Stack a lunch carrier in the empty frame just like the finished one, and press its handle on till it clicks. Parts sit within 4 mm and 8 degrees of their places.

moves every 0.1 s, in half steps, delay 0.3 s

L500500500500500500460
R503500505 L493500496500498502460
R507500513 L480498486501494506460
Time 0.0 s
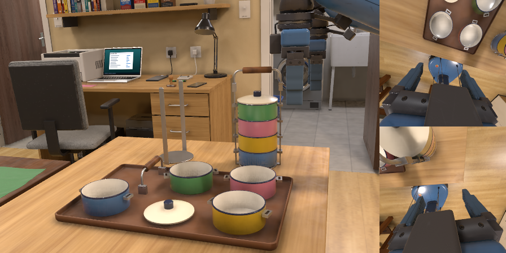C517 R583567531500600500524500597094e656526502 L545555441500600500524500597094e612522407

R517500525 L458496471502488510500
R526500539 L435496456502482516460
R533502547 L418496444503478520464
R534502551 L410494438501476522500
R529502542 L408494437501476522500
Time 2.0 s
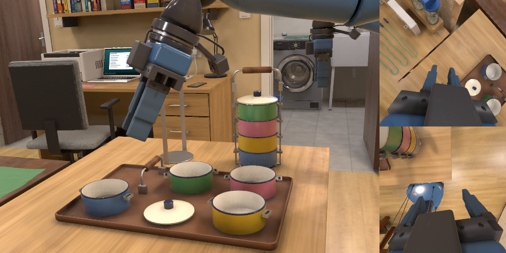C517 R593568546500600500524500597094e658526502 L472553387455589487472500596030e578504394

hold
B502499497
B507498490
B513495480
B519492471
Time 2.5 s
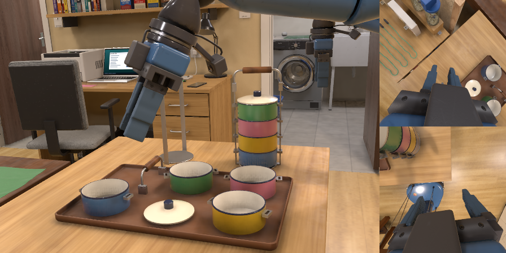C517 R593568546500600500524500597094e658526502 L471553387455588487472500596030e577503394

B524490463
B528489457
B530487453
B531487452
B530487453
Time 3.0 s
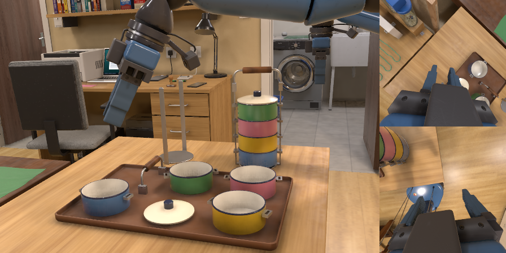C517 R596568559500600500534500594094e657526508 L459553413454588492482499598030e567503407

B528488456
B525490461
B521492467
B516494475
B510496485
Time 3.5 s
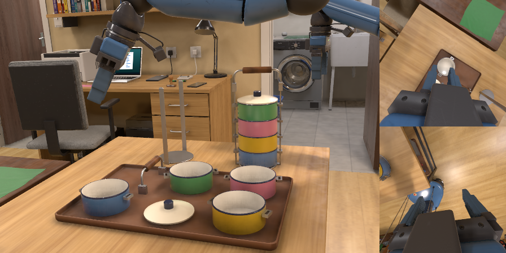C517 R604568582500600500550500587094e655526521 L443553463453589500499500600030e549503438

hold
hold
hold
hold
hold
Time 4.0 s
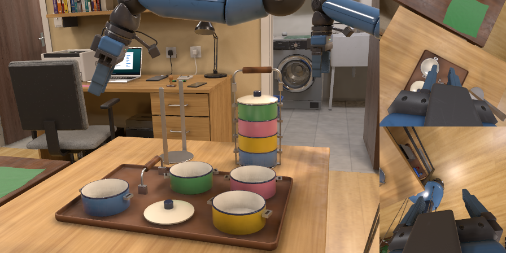C517 R608568590500600500555500583094e655526527 L439553482454589503506500600030e542503453

hold
hold
R500508500e500508500 L500508500e500508500
R502518499e500520500 L501518497e500520500
R501530497e500532500 L502530496e500532500
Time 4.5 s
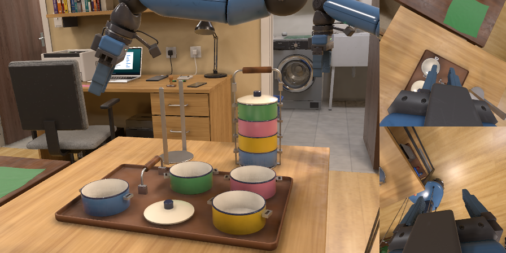C517 R608568590500600500555500583094e655526527 L440553481453588503506500600030e542503452

R502540499e500538500 L502540499e500538500
R500550500e502540499 L500550500e500540500
R498548501e502540499 L499548503e500540500
R500540500e500540500 L498540501e500540500
R502538499e500540500 L500536500e500540500
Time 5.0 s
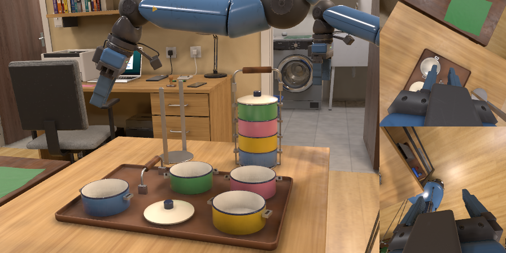C517 R608576590500600500555500583094e655532527 L440561481453588503506500600030e542509452

R502538499e500540500 L502536499e500540500
R500538500e500540500 L502538499e500540500
R500540500e500540500 L500540500e500540500
R500540500e500540500 L500540500e500540500
R500538500e500540500 L500538500e500540500
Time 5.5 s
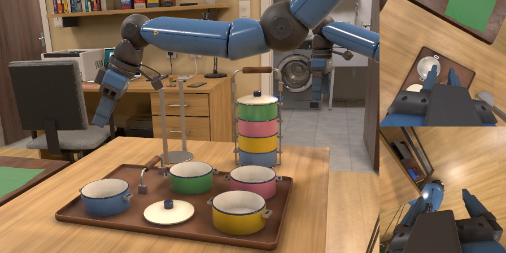C517 R608588590500600500555500583094e655543527 L440573481453588503506500600030e542521452

R500538500e500540500 L500540500e500540500
R500538500e500540500 L500538500e500540500
R500538500e500540500 L500536500e500540500
R500538500e500540500 L500536500e500540500
R500532500e498540501 L500532500e500540500
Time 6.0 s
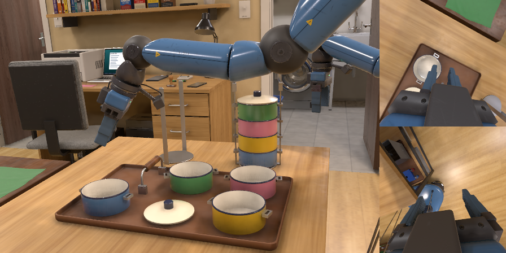C517 R608599590500600500555500583094e655554527 L440584481453588503506500600030e542532452

R500520500e498534501 L500520500e500534500
L500508500
R502500499
hold
hold
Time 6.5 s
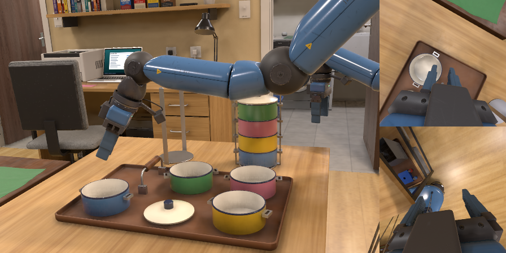C517 R608607590500600500555500583094e655565527 L440592481453588503506500600030e542542452

hold
L500514500
L498528504500498500500
L496552505
L496572505498498501500
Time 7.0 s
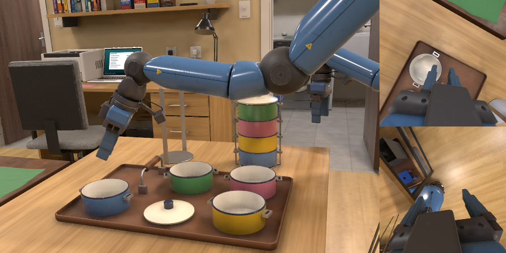C517 R608607590500600500555500583094e655565527 L440593481453588503506500600030e542543452

L499574503
L501562502500500500470
L502544499
R500500500 L500526500
L500512500
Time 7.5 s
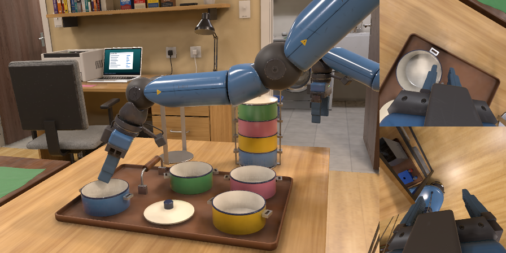C517 R608607590500600500555500583094e655565527 L439607482453588501504501600030e540540454

hold
hold
hold
hold
hold
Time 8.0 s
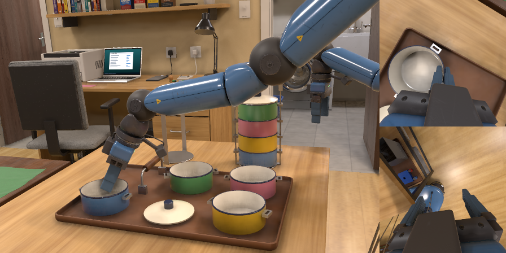C517 R608607590500600500555500583094e655565527 L439614482453588502504500600008e537538454

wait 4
L502486499
L502472499
L502460503500504500500
L505448511500508500500
L510436525500518500500
L514426539500528500500
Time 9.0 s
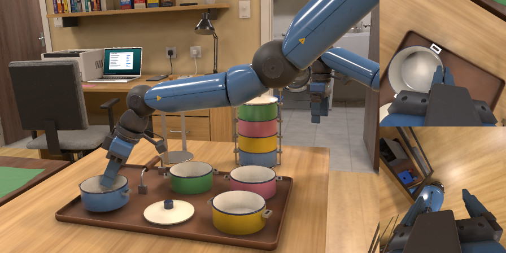C517 R608607590500600500555500583094e655565527 L439611482453589502505500600008e539539454

L518420548498532501500
L523418549498534501500
L526416550500536500500
L528416553500536500500
L532416555500536500500
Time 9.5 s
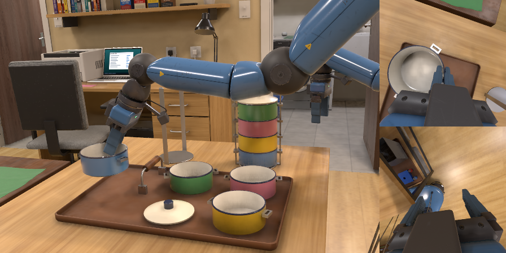C517 R608607590500600500555500583094e655565527 L442594490454588511524500597008e543543454

L536418558500536500500
L543422560499536498500
L547428563499534498500
L551434565500536500500
L555444564500536500500
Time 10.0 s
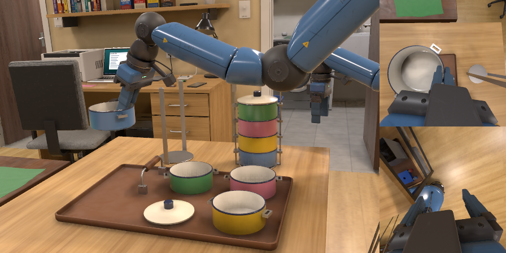C517 R608607590500600500555500583094e655565527 L452569506462588527558500582008e543542457

L558452565500536500500
L558460565500534500500
L558468565500534500500
L558474565500536500500
L557478563500536500500
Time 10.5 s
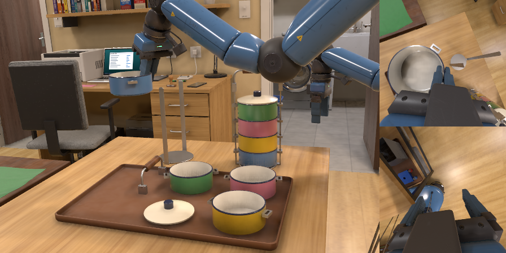C517 R608607590500600500555500583094e655565527 L467553524473588538582500558008e543538465

L557484563500536500500
L558494562500536500500
L556500561500534500500
L550510556500532500500
L542520549500528500500
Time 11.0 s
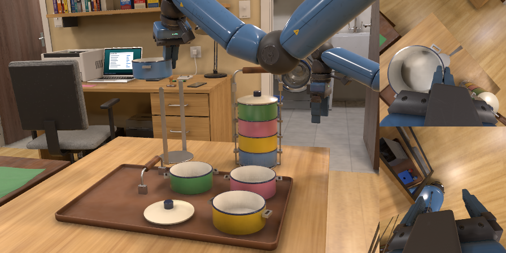C517 R608607590500600500555500583094e655565527 L483548542488589544596500527008e545535473

L528524532500518500500
L513522513501508502500
L505514504
hold
L502498499500500500500
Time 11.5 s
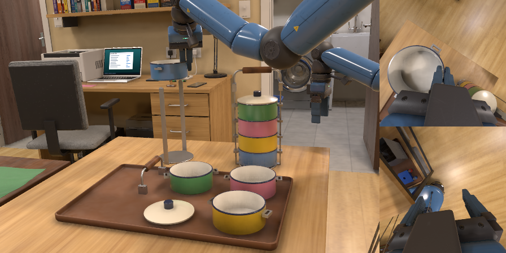C517 R608607590500600500555500583094e655565527 L493552554499589546600500503008e548533478

hold
L501500497
L501504494500502500500
L503510491500506500500
L504522492
L502532496
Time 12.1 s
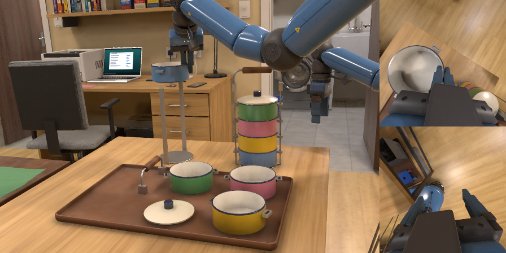C517 R608607590500600500555500583094e655565527 L494554555499589546600500502008e548534478

L500534500
L500530500
L500522500
L500516500
L502514499
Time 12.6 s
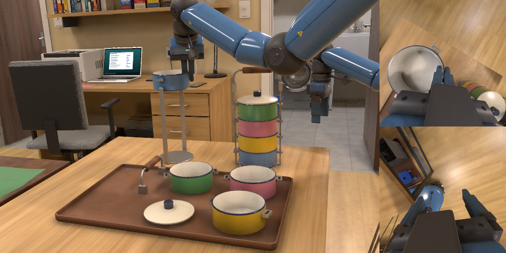C517 R608607590500600500555500583094e655565527 L495560554501589546600500499008e550537476

L502512499
hold
hold
hold
L500510500
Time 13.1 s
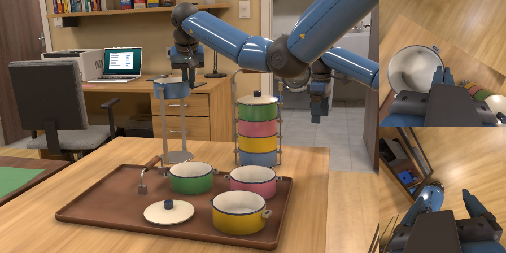C517 R608607590500600500555500583094e655565527 L495566554500589546600500499008e551538475

L500528500
L502552499
L500570500
L500580500
L501584497
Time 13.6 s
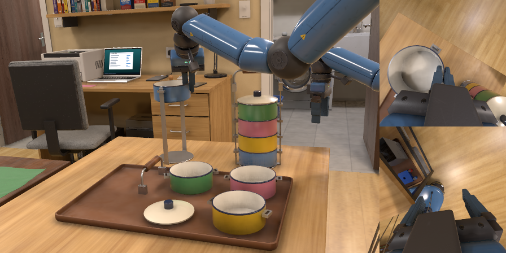C517 R608607590500600500555500583094e655565527 L495569554501589546600500499008e551539475

L501586497
L500586500
L500586500
L500580500
L499564498
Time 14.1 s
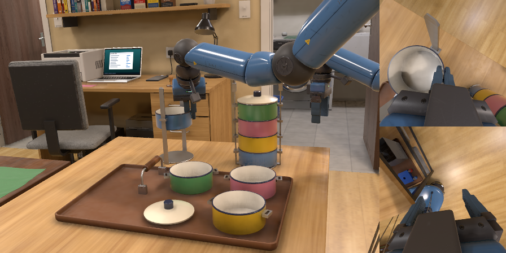C517 R608607590500600500555500583094e655565527 L495592554501589546600500499008e553542473

L499548498
L500530500
L500516500500500500522
L500506500
hold
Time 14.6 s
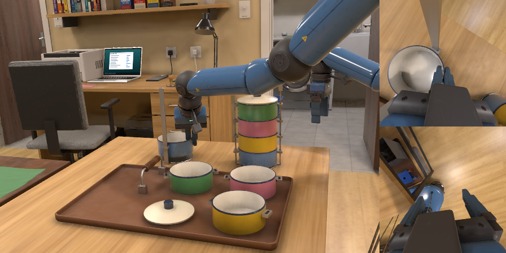C517 R608607590500600500555500583094e655565527 L495612554501589546600500499008e552539474

hold
L502500499
hold
hold
hold
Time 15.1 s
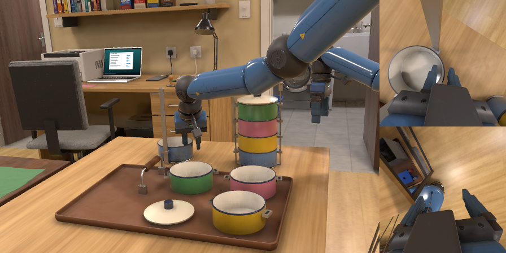C517 R608607590500600500555500583094e655565527 L494614554501589546600500499030e551538475

L500486500
L500472500
L500456500
L501448497
L504452485498494501500
L507464467497488499500
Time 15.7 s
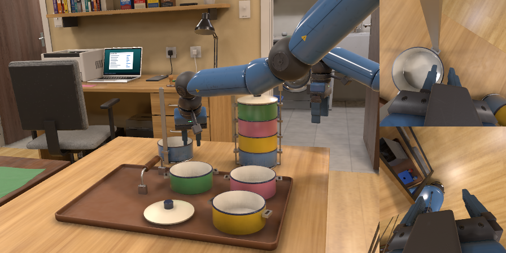C517 R608607590500600500555500583094e655565527 L495610554501589546600500499030e552539474

L510472440494480499500
L515476418492472498500
L519482406492468498500
L518484401492466498500
L517488400492466498500
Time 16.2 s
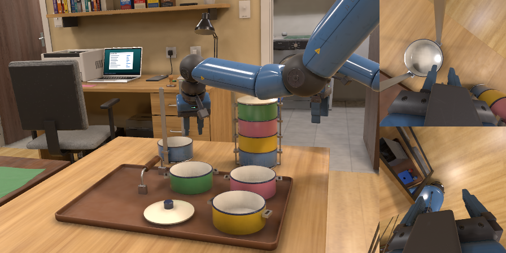C517 R608607590500600500555500583094e655565527 L496599544495590543599500511030e558547468

L517490400491466497500
L519492398492466496500
L519492398492468496500
L520492397492468496500
L521494399492468496500
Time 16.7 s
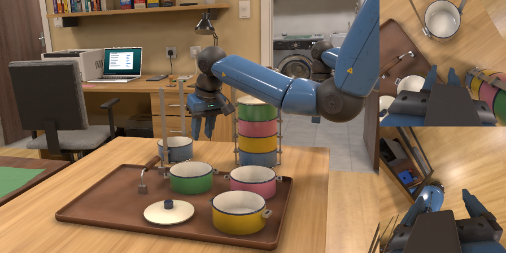C517 R608607590500600500555500583094e655565527 L501595517485593533591500542030e571559452

L524496400492468496500
L524498400493466493500
L526500398493466493500
L528502399493468493500
L532506401493468493500
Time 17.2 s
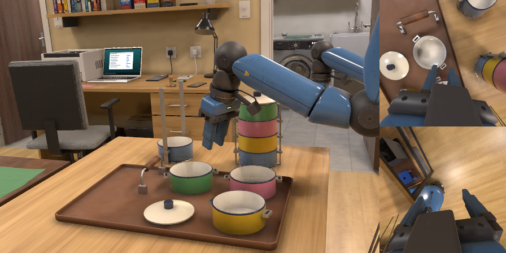C517 R608607590500600500555500583094e655565527 L508593489480596522574500567030e584564440

L535510404494468492500
L535518412494468492500
L532526426496472493500
L521530452497482495500
L512526478498492497500
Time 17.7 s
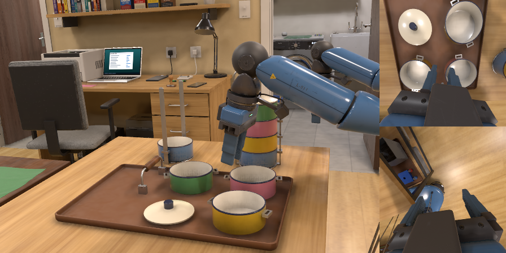C517 R608607590500600500555500583094e655565527 L516594462482598511550499587030e596566433

L503516493
hold
hold
hold
L500508500500498500500
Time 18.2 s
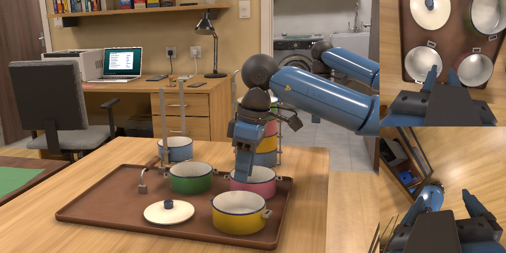C517 R608607590500600500555500583094e655565527 L520600453484598507539500592030e604566430

L498518501
L498536501
L498548501
L501548502500498500500
L500542500498498501470
L500530500
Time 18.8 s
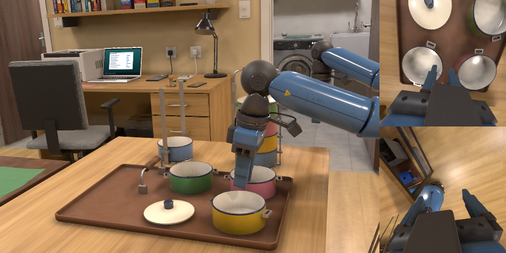C517 R608607590500600500555500583094e655565527 L520605453484599507539500592030e605565430

L500520500
L500510500
hold
hold
hold
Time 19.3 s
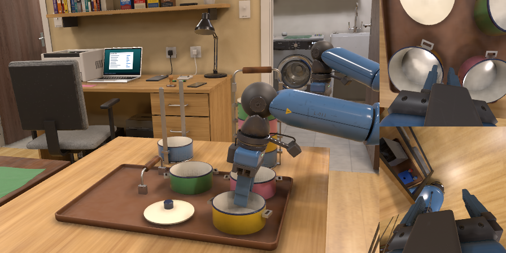C517 R608607590500600500555500583094e655565527 L520615454484599506538501593020e606565430

L503500501502500499500
hold
L500500500
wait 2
L500488500
L500472500
L497456502500504500500
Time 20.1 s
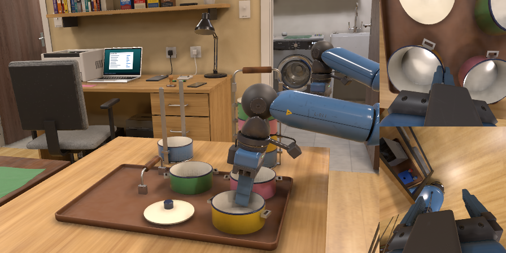C517 R608607590500600500555500583094e655565527 L520615453484599506538501593007e606565430

L491444508500508500500
L474438522500518500500
L457436536498528501500
L445440547498532501500
L436446552501534502500
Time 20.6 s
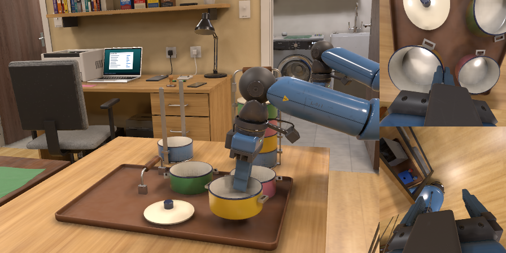C517 R608607590500600500555500583094e655565527 L519605455485599507542500591007e604566430

L431448558501534502500
L431450558501532502500
L432450560501528502500
L431452563502528503500
L433454565502526503500
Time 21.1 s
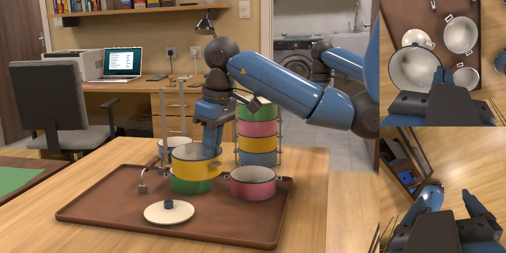C517 R608607590500600500555500583094e655565527 L502590469487598512568500573007e582564437

L436454567501526502500
L440452569501526502500
L441452571502524503500
L446452575502524503500
L453450577502526503500
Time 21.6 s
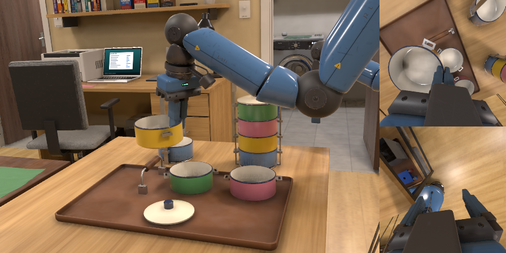C517 R608607590500600500555500583094e655565527 L483577487490598516585500553007e559554448

L460448580501526502500
L468448582501524502500
L480448585501526502500
L494448588501528502500
L509450588501528502500
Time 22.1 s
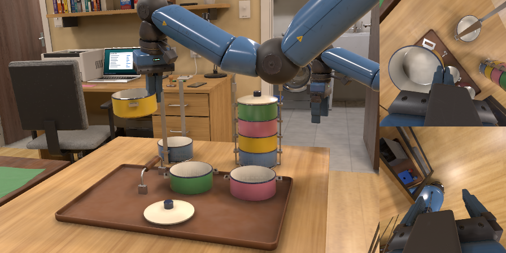C517 R608607590500600500555500583094e655565527 L470564508493598520595500531007e541538461

L525454587501528502500
L543460582498528501500
L559468576497528502500
L572480567497526502500
L578492559497524499500
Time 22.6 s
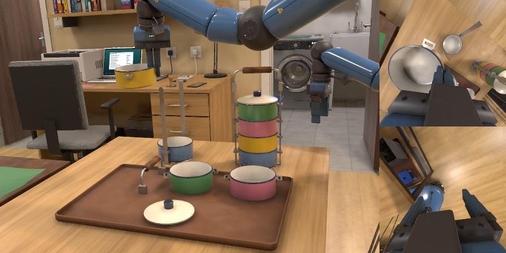C517 R608607590500600500555500583094e655565527 L472551533499598521600500505007e534522475

L571510544497520499500
L556524530498514501500
L534530515498508501500
L516526506
L506516501
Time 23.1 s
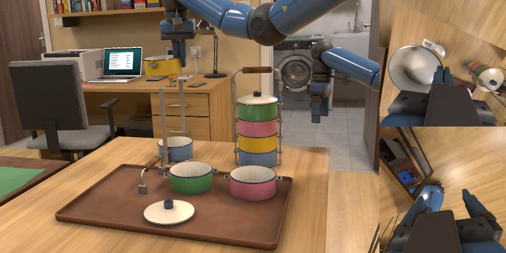C517 R608607590500600500555500583094e655565527 L491550549502598518598501482007e542520486

hold
hold
hold
L501510497501502504500
L499524496502502506500
L501536497501500504500
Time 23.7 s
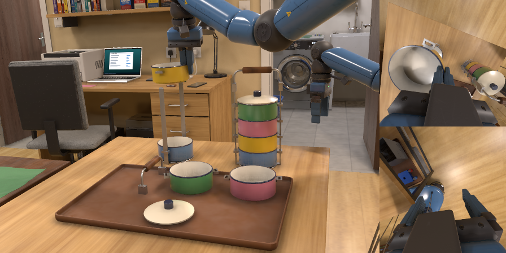C517 R608607590500600500555500583094e655565527 L494555550503598517598501480007e546524486

L501538497
L502534499
L500524500
L500516500
L502512499
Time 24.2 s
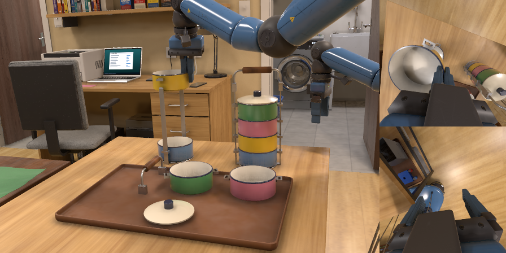C517 R608607590500600500555500583094e655565527 L494562550500598517598504479007e548528485

L502508499
hold
L500498500
hold
L500500500
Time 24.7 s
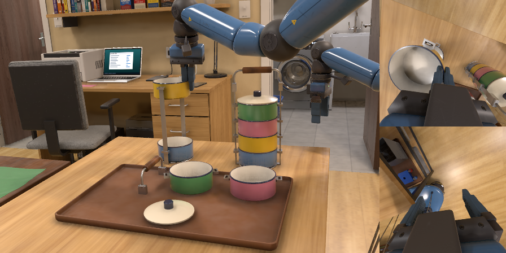C517 R608607590500600500555500583094e655565527 L494567550500598518598504479007e548529484

L500510500
L502524499
L502546499
L500568500
L500578500501500502500
L500582500
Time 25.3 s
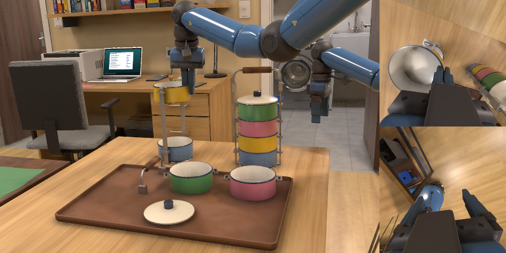C517 R608607590500600500555500583094e655565527 L494571550500598518598504479007e549530483

L500584500
L499578498
L499562498
L500544500
L500526500
